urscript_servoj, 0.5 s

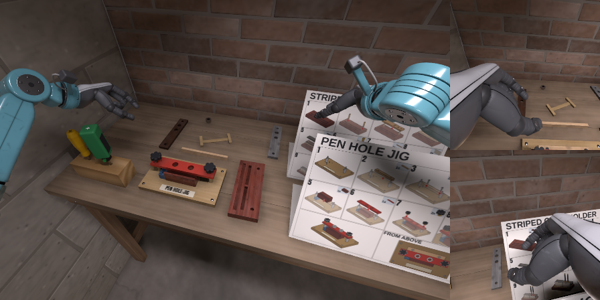R joints 67 57 -55 121 37 -81 116, 556 -253 1156, 48 45 -75, 68 -73 0, 26, tips 15 19 125, 15 75 125, 7 44 74. L joints 52 37 -17 77 71 -68 28, 620 269 1112, 6 -70 -71, -100 -8 0, 25, tips 15 -19 124, 15 -75 125, 6 -43 74. Torso joints 381. Base. Head 0 45. Camera 126 0 1441, 71 0 -70, 0 -100 0
servoj([1.1745, 1.0012, -0.9540, 2.1039, 0.6510, -1.4121, 2.0163]) # right
rq_move(187) # right
set_thumb([0.015, 0.019, 0.125]) # right
set_index([0.015, 0.075, 0.125]) # right
set_middle([0.007, 0.044, 0.074]) # right
servoj([0.8992, 0.6490, -0.2994, 1.3458, 1.2433, -1.1923, 0.4815]) # left
rq_move(188) # left
set_thumb([0.015, -0.019, 0.124]) # left
set_index([0.015, -0.075, 0.125]) # left
set_middle([0.006, -0.043, 0.074]) # left
set_torso([0.381])
set_base([0.000, 0.000, 0.0000])
set_head([0.0015, 0.7813])

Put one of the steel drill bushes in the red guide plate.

servoj([1.1451, 1.0883, -0.9084, 2.1177, 0.6578, -1.3397, 2.0529]) # right
rq_move(188) # right
set_index([0.015, 0.074, 0.126]) # right
servoj([0.8997, 0.6494, -0.2998, 1.3473, 1.2423, -1.1930, 0.4832]) # left
set_index([0.015, -0.075, 0.126]) # left
set_base([0.000, 0.000, -0.0001])
